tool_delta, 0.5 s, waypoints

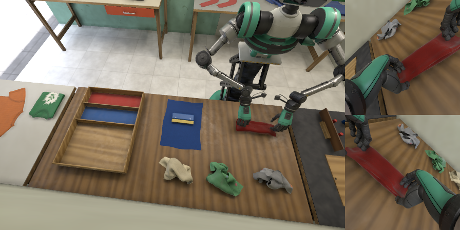R 479 923 464, 10 99 8, 3 7 -100, 36, tips 15 21 124, 21 73 126, 4 72 125, -13 73 122, -28 75 109. L 667 920 430, -7 99 9, 26 -7 96, 37, tips 15 -21 124, 21 -73 125, 4 -72 125, -12 -73 121, -28 -75 109. Base. Camera 962, 1 88 48, 100 -1 0

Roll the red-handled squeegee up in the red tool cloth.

R502498509505499500501t500499500i500500500m500501500r500500500l500500500 L502503511495500499501t500500500i500500500m500500500r500500500l500500500 B500501500
